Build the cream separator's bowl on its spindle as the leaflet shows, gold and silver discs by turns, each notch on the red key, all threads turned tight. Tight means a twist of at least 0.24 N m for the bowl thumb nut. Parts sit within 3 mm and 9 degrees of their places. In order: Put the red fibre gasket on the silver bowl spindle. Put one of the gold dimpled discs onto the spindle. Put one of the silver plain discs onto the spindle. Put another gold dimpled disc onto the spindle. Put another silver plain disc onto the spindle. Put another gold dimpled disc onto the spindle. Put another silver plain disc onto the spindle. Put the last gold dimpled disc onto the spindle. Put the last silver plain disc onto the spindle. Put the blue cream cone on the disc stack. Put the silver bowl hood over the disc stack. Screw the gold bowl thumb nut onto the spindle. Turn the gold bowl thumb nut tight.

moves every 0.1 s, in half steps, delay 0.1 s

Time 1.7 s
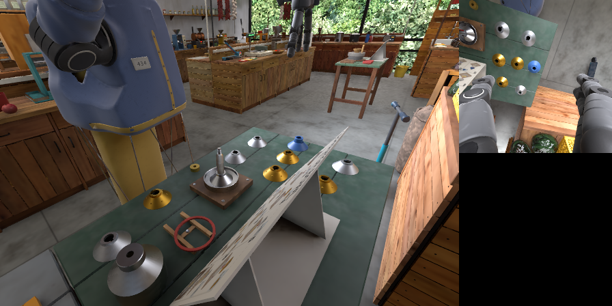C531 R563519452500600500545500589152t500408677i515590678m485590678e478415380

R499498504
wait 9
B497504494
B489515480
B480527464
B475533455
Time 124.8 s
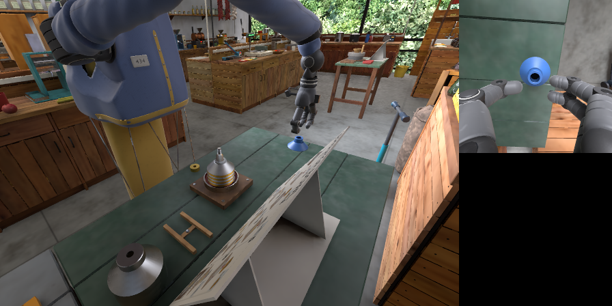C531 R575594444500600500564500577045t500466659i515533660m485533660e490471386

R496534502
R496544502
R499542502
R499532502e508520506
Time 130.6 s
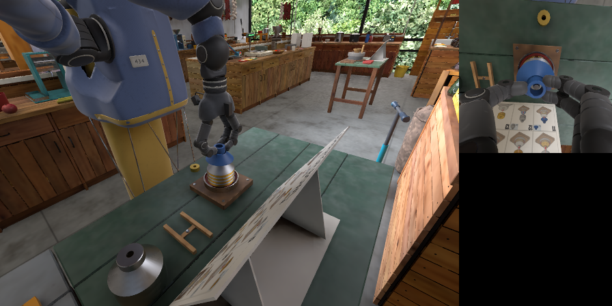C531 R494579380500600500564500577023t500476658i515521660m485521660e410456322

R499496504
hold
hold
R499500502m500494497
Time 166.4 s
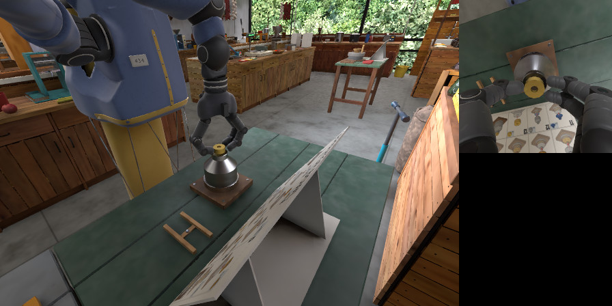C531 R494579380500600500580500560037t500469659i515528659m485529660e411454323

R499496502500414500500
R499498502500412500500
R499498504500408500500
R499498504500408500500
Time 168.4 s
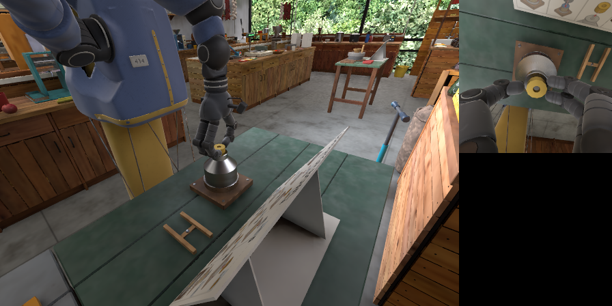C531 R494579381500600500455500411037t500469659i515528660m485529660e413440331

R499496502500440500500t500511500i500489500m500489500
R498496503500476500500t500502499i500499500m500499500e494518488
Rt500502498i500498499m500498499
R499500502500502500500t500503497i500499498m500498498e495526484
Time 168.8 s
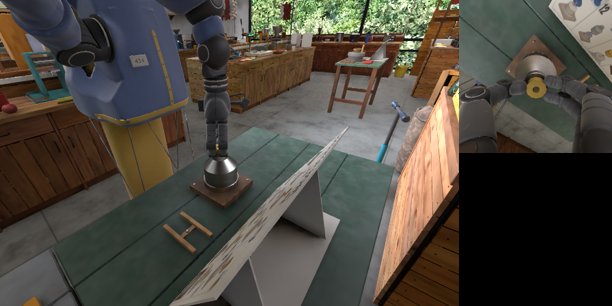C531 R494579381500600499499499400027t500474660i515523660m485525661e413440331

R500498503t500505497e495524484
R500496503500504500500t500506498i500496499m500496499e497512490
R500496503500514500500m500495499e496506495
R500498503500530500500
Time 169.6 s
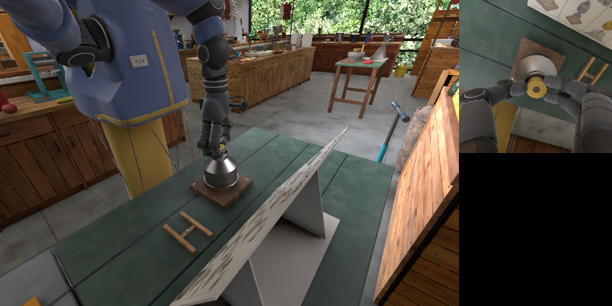C531 R494579380500600500458500409027t500475658i515523659m485525660e412445328

R499498504500596500500e495516489
R498498503500594500500
R498498506499594502500
R498498506499594502500e498520489
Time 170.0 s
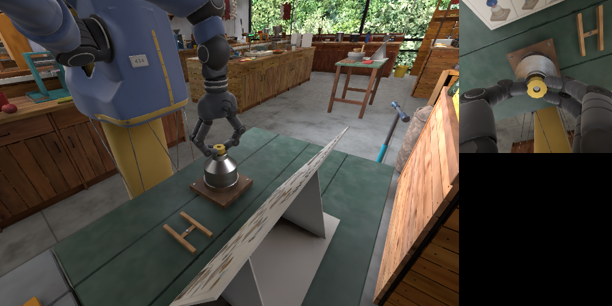C531 R494579380500600500408500460027t500475658i515524660m485524660e412448326

R498498506498594499500
R498498506498596499500e497518490
R500498507500594500500
R500498507500592500500e498516493
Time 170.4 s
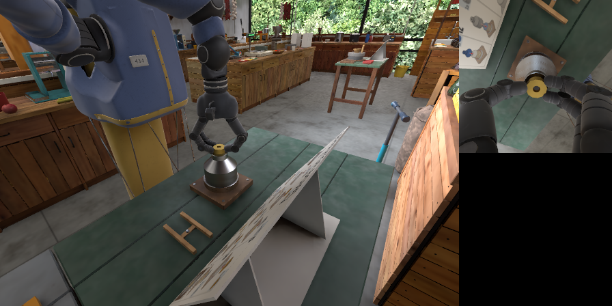C531 R494579380500600500405500532026t500475658i515523660m485524659e411452324

R500498507499590502500
R500498507497588500500e502508497
R500498507498590499500e500500500
R500498507500592500500
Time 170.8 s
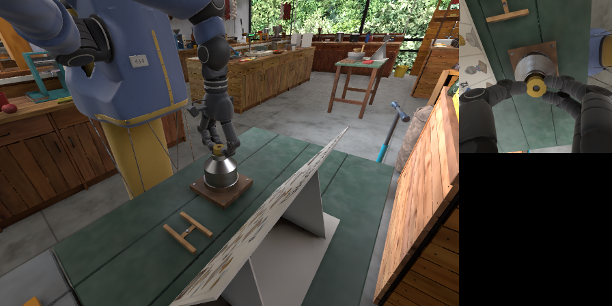C531 R494579380500600500447500585026t500474658i515523660m485522659e411454323

R500498507500592500500m500498499e499514494
R501498506499592502500
R500498507497594500500e500516493
R500498507498594499500
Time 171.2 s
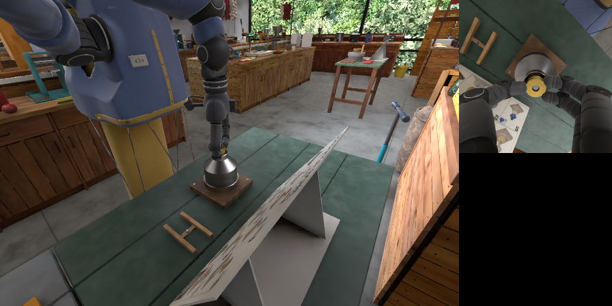C531 R494579380500600500516500599026t500474659i515523660m485522659e411455322

R502498507500594500500m500499500e498516493
R502498507500594500500
R501498508499594502500e502516494
R502498507499594502500
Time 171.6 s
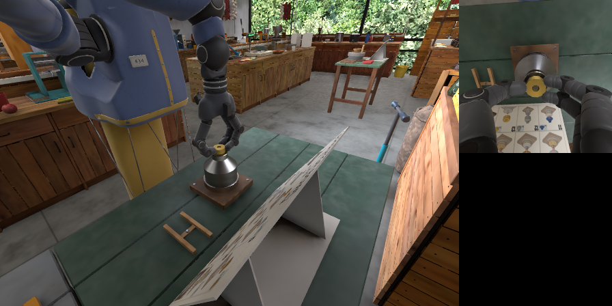C531 R494579380500600500578500563026t500474659i515522660m485522659e411458321

R502498507497594500500e502516494
R502498507498594499500
R502498507500594500500m500499500e499516494
R502498507500586500500t500507497
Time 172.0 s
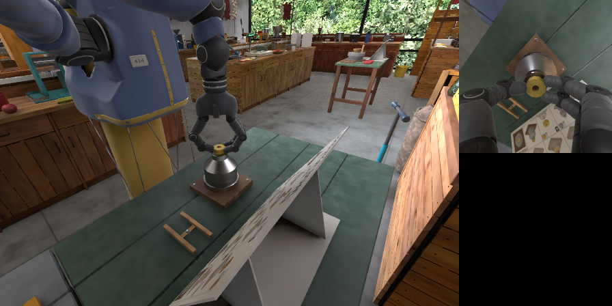C531 R493579380500600500600500495026t500474659i515522659m485522659e411462320

R504498505499554502500
R504498505
R504498505500502500500
hold
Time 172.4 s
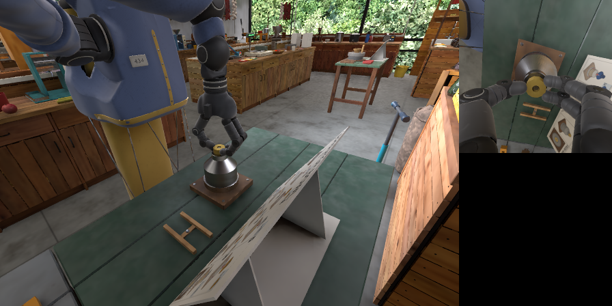C531 R493579380500600500589500454026t500474659i515523660m485523659e411463319

R500498503500500500500
hold
R500498503
hold
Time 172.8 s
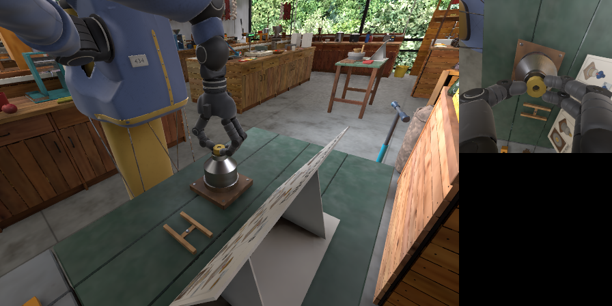C531 R493579380500600500589500454026t500474659i515523660m485523659e410463319

R499498502500500500500
hold
R500498503
hold
hold
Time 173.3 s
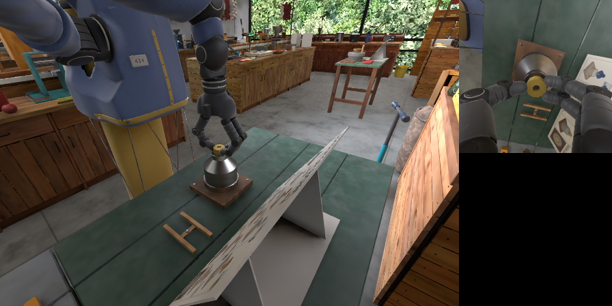C531 R493579380500600500589500454026t500474658i515523660m485523660e410463319

R502498504t500503499i500498499m500499500
R504498505500496500500t500499500i500501500m500501500e504484508
R505498506500486500500t500498500i500502500m500502500e507466515
R504496505500472500500t500497500i500503500m500503500e505472514
R502498504500450500500t500497500i500504500m500504500
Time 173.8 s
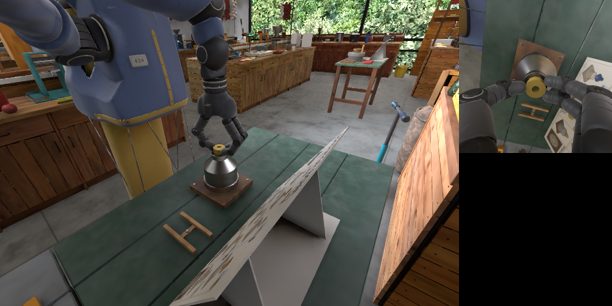C531 R494579381500600500592500461030t500472659i515524660m485524660e411459321

R500498503500424500500i500504500
R499496502500410500500t500498500e499490504
R499496502500406500500
R500496503500406500500m500501500e499488504
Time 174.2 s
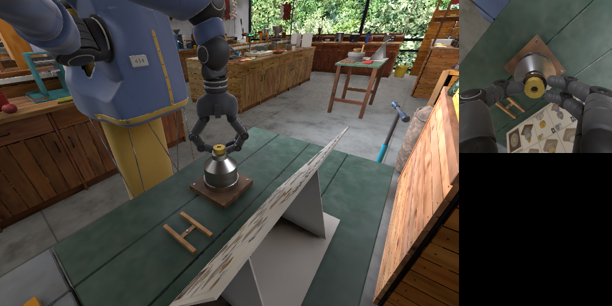C531 R494579381500600500598500519036t500469659i515528660m485527660e411456322

R500498503500406500500
R500498503500408500500e499490504
R500498503500410500500t500501500e498506496
R499496502500412500500
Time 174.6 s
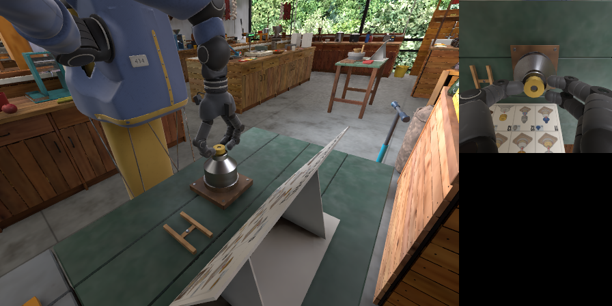C531 R494579381500600500561500579038t500468659i515529660m485528660e412453324

R499498502500412500500
R500498503500410500500e499490504
R499498504500408500500
R499496504500406500500e499488504
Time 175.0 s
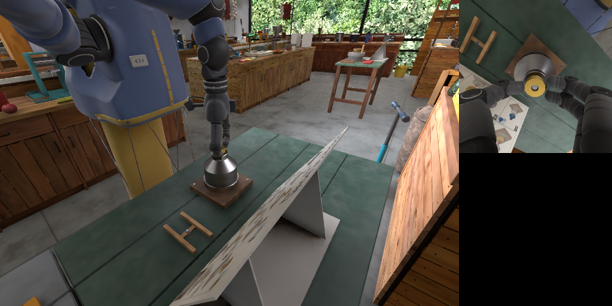C531 R494580380500600500497500600037t500469659i515529660m485528660e412453324

R500496503500406500500m500501500
R500496503500406500500e499488504
R499498502500406500500
R499498502500406500500e498488506
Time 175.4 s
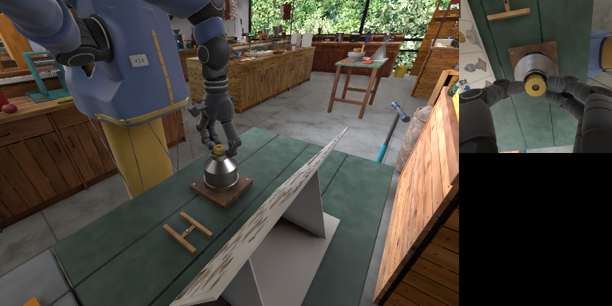C531 R494579380500600500431500573037t500469659i515529660m485529660e412449325

R499498504500406500500
R499496504500406500500e499488504
R500496503500408500500e499486504
R500498503503406500500
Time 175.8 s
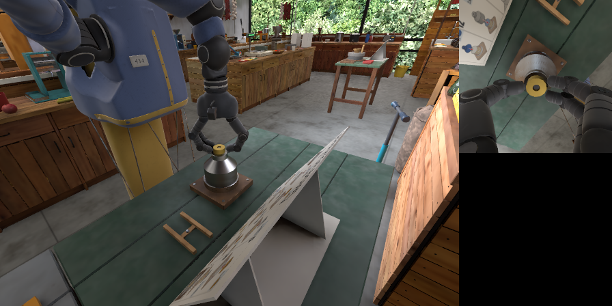C531 R494579380500600500400500508037t500469659i515529660m485529660e413446327

R498498503502406501500e498488506
R499498502500406500500
R500496503501406498500e500486507
R499498502501406498500
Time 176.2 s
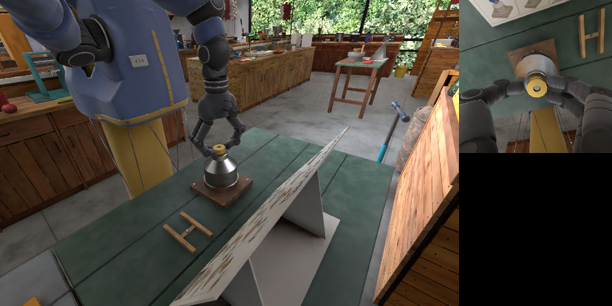C531 R494580381500600500420500440037t500469659i515529660m485529660e413443329

R500496503500406500500
R500498503500406500500e503486510
R500498503500408500500t500503500i500498500m500498500
R499496504500440500500t500511500i500489500m500489500
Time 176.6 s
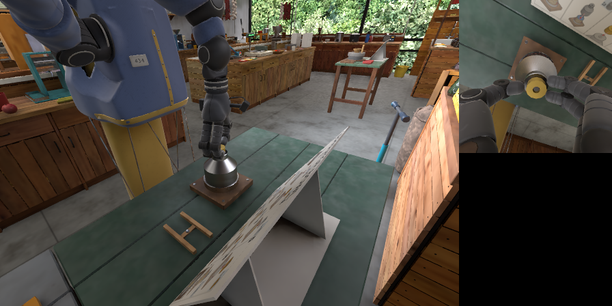C531 R494580380500600500480500402037t500469659i515529660m485529660e414439332

R498496503500478500500t500512500i500488500m500488500e494516488
R499498502t500500499i500499500m500499500e491528478
Rt500500498i500502499m500500498e493528480
R499500502500502500500t500503496i500500498m500498497e495520486
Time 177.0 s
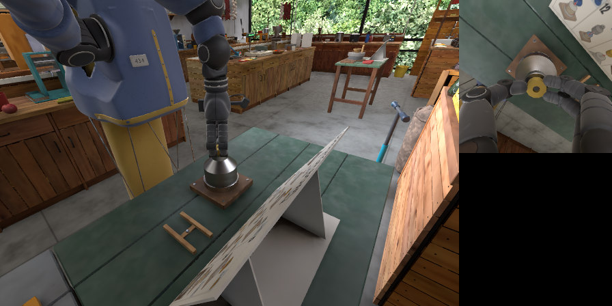C531 R494579381500600500498500400028t500474660i515523661m485524661e413440331

R500498503500504500500m500498498
R500498503500514500500t500504499
R499496502498530499500m500498500
R499496502498556499500i500498500m500497500
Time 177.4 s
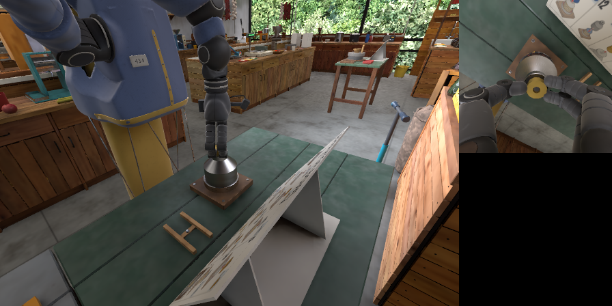C531 R494580381500600500490500400027t500475658i515523659m485525659e413443329

R499498502500580500500e495516489
R500498503500592500500t500505498i500498499m500496499
R499498504500596500500i500497499
R498498503500594500500t500506497m500495498e497520490
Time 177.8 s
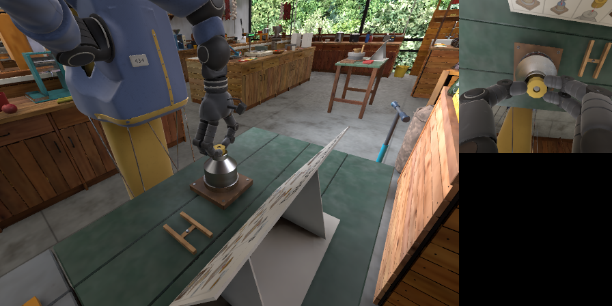C531 R494579380500600500435500424027t500475658i515523660m485524660e413445327

R498498503499594502500
R498498506499594502500i500496498e499518492
R498498506500594500500t500506498
R498498506498594499500e495518489
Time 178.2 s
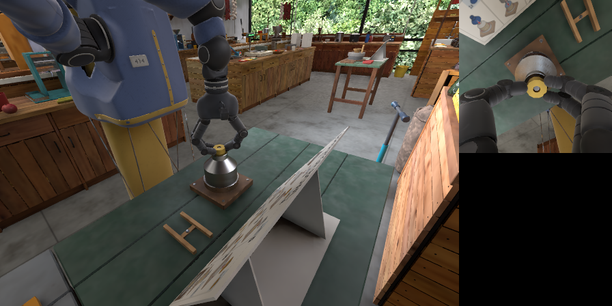C531 R494580380500600500401500487026t500475658i515523659m485524660e412449326

R498498506498594499500
R500498507499594502500e500518490
R500498507500594500500
R501498508498592499500e499518492
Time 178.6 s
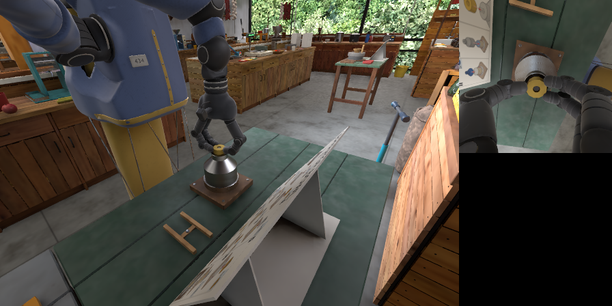C531 R494580380500600500417500556026t500475658i515523659m485524660e412452324

R501498508497594500500
R501498508499590502500e503498502
R501498508500586500500e500494503
R501498508498588499500
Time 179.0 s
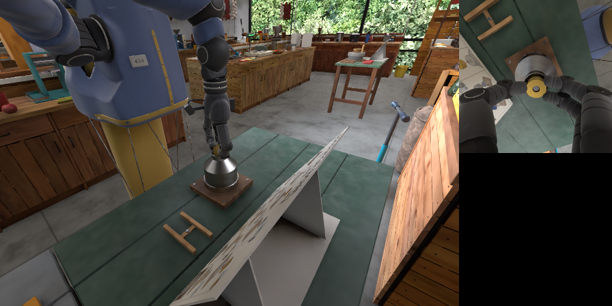C531 R494580380500600500474500596026t500474659i515523659m485523659e411454323

R502498507500592500500e499514494
R502498507500594500500
R502498507499594502500
R502498507499592502500e502518494
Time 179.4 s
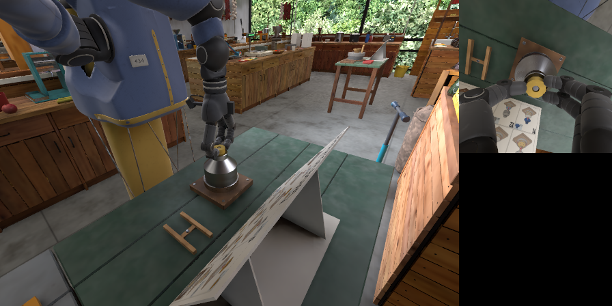C531 R493580380500600500543500590026t500474659i515522659m485523659e411456322

R504498508498592499500
R504498505498594499500e499516494
R504498505500596500500i500497499m500498499
R504498505499594502500e502514494
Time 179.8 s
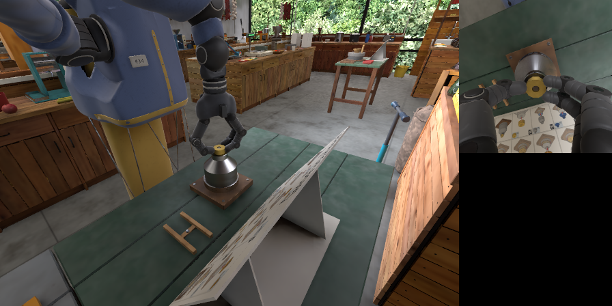C531 R493580380500600500592500539026t500474659i515522659m485523659e411459321

R504498505499594502500
R504498505500594500500e499514494
R504498505500588500500
R502498504498552499500
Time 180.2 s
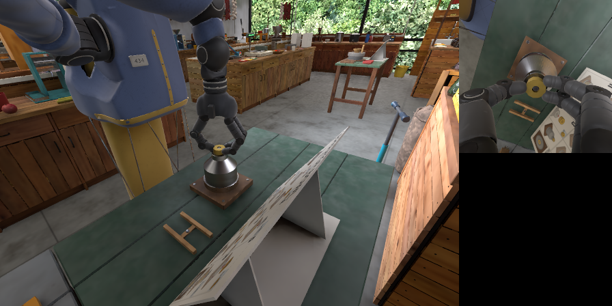C531 R493580380500600500595500468026t500474659i515522659m485523659e411461320

R502498504498518499500
hold
hold
R500498503500500500500
hold
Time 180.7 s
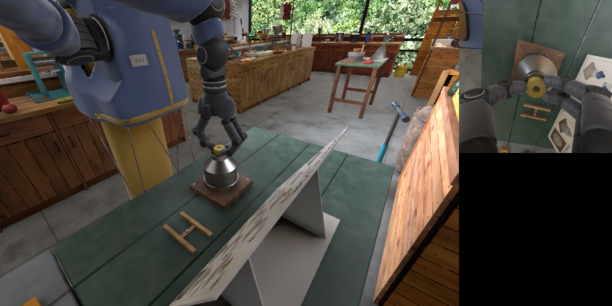C531 R493580380501600500588500453026t500474659i515522659m485523659e411463319

hold
R500498503
R500498503500500500500
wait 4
R502498504499498502500t500503499i500498500m500498500e503494502
R505498504499494502500t500499500i500501500m500501500e506478509
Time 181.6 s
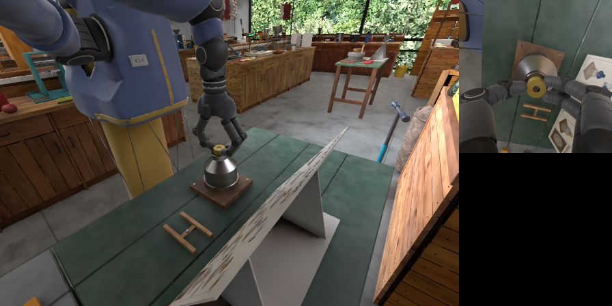C531 R493580380501600500588499453026t500475659i515523659m485524659e410463319

R505498504500482500500t500498500i500502500m500502500e505470514
R502498504500464500500t500497500i500504500m500504500
R500498503500438500500t500497500i500505500m500504500e499488504
R502498501500416500500
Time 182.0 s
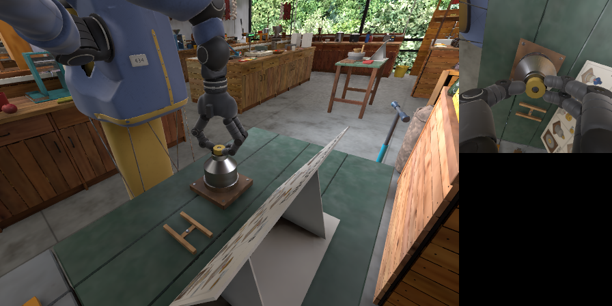C531 R494580381500600500594500467031t500472659i515524659m485525660e412457322

R499496502500406500500i500502500e498486506
R499498502502406501500t500500499
R500496503500408500500
R500496503500410500500
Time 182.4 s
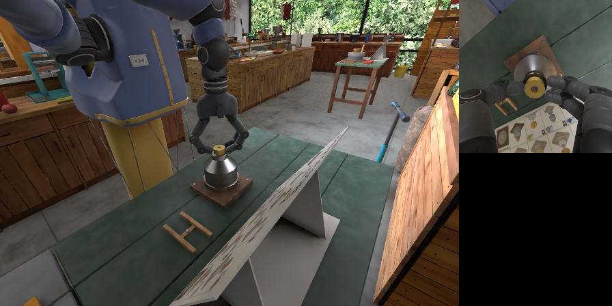C531 R494580381500600500594500534036t500469659i515528659m485528660e412454323

R499498504500410500500
R500498503500410500500
R500498503500408500500
R500498503500406500500e499492502
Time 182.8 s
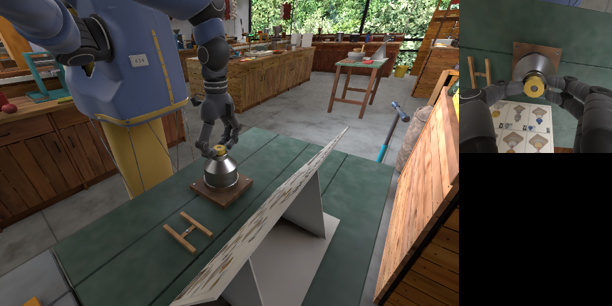C531 R494580381500600500550500587037t500469658i515528659m485528660e412453324

R499498502500404500500
R499496504500406500500e499488504
R499496504500406500500i500501500
R499496502500404500500m500501500e498488506
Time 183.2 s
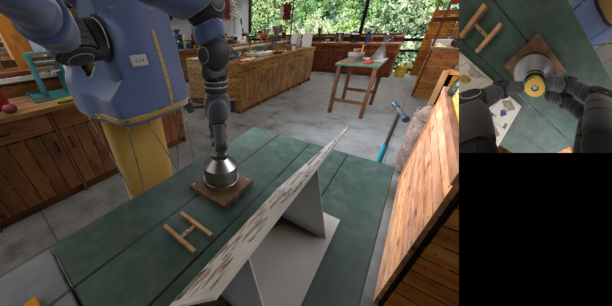C531 R494580381500600500479500598037t500469658i515528659m485528660e412451325

R499498502500406500500
R500498503501406498500e498488506
R500498503500406500500
R499496504500406500500
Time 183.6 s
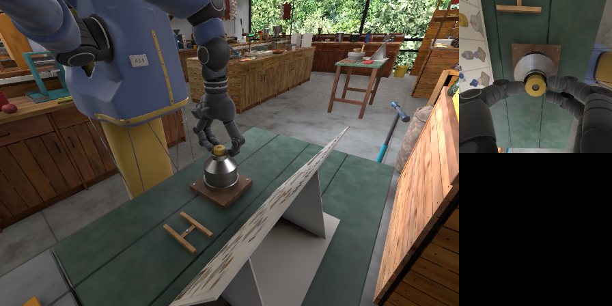C531 R494580380500600500419500558037t500469658i515528659m485529660e413447327

R499496504500404500500e498488506
R499498502500406500500
R499498502500406500500e501490506
R500496503502406501500e501486506
